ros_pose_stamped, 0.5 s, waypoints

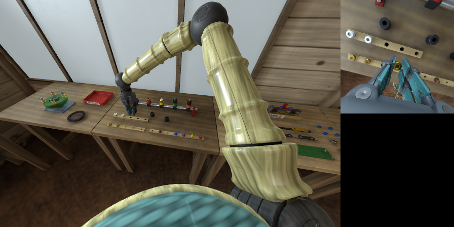R 785 -20 117, 0 0 -100, -54 -84 0, 19. Head -22 43. Camera 127 -32 666, 67 -28 -69, -38 -93 0
pose: {position: {x: 0.7848, y: -0.0205, z: 0.1169}, orientation: {x: -0.959, y: 0.282, z: 0.000, w: 0.002}}
gripper: {position: 0.0188}
head: {pan: -0.389, tilt: 0.755}

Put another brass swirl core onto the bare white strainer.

pose: {position: {x: 0.8439, y: -0.2046, z: 0.1539}, orientation: {x: -0.959, y: 0.283, z: 0.001, w: 0.002}}
gripper: {position: 0.0140}
